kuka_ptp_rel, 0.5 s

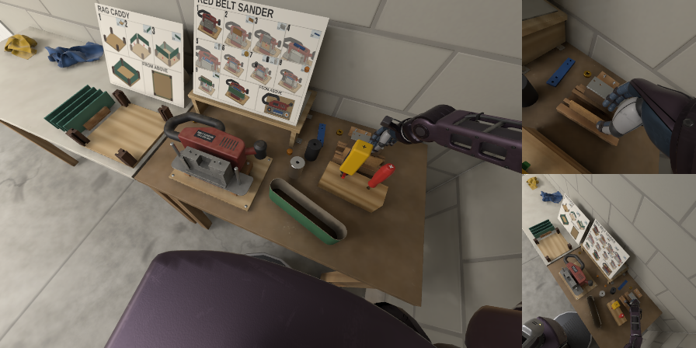R joints 94 42 -124 81 81 -34 58, 584 -198 117, -17 23 -96, 98 -9 -19, 26, tips 12 20 104, 20 58 106, 5 58 105, -8 34 56, -18 33 50. Torso joints 722. Base. Head 19 61. Camera 114 18 624, 45 15 -88, 32 -95 0

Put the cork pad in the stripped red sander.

PTP_REL {A1 -1.16, A2 -0.84, A3 0.03, A4 -0.99, A5 -0.66, A6 0.41, A7 0.41}
GRIP(26.4)
